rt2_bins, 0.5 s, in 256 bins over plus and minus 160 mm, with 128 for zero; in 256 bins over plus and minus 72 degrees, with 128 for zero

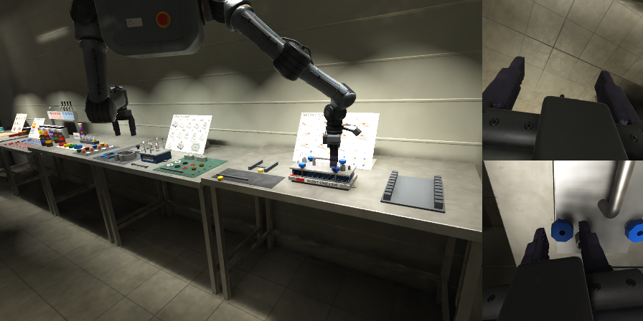R 67 -652 127, 0 -1 -100, 94 -35 0, 41. L 341 361 259, 0 0 -100, -29 -96 0, 94. Base. Camera -1034 -328 505, 95 6 -30, 4 -100 -8

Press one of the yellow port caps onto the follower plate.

0 187 198 147 128 128 132 151 128 128 128 128 128 128 0 128 128 128
